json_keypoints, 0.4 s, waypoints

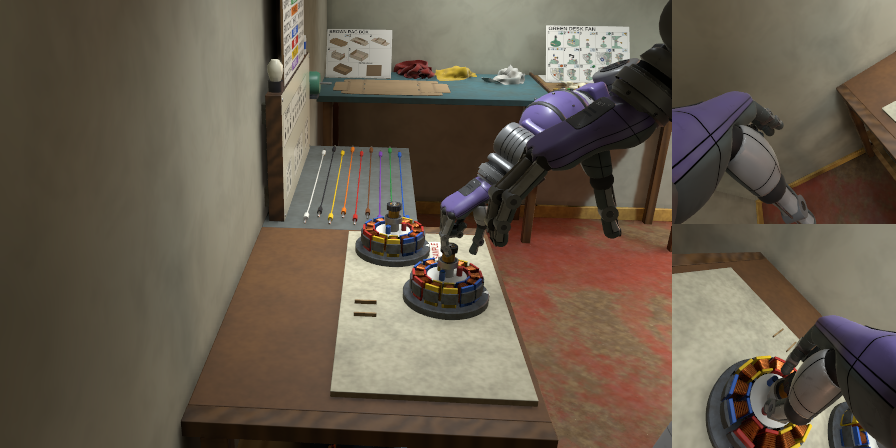R 399 -306 130, 0 0 -100, 97 25 0, 21, tips 17 22 124, 15 73 125, 6 44 74, -10 41 66. L 421 243 414, 0 0 -100, -100 0 0, 96, tips 15 12 123, 21 -106 124, 4 -106 125, -13 -107 122. Base. Camera 645 870 684, 0 -92 -39, -100 0 1
{"right": {"points": [398.7, -306.0, 249.6, 379.3, -311.1, 129.6, 418.9, -300.9, 129.7], "thumb": [17.2, 22.3, 124.2], "index": [15.0, 72.7, 125.0], "middle": [6.3, 43.7, 74.0], "ring": [-10.4, 40.6, 65.7]}, "left": {"points": [421.5, 243.5, 533.9, 363.4, 243.2, 414.0, 479.4, 243.0, 413.9], "thumb": [15.1, 12.0, 123.1], "index": [21.1, -105.7, 124.2], "middle": [4.0, -106.2, 125.3], "ring": [-12.5, -106.9, 121.5]}, "base": [0.0, 0.0, 0.000]}

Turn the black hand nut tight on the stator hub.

{"right": {"points": [412.8, -348.4, 249.8, 392.3, -352.9, 129.8, 433.5, -342.4, 129.9], "thumb": [15.3, 20.6, 124.2], "index": [15.1, 72.2, 124.9], "middle": [6.2, 43.9, 72.6], "ring": [-10.4, 40.7, 64.4]}, "left": {"points": [421.0, 242.1, 535.2, 362.8, 241.9, 415.3, 478.8, 241.9, 415.1]}, "base": [-0.2, -0.4, 0.000]}
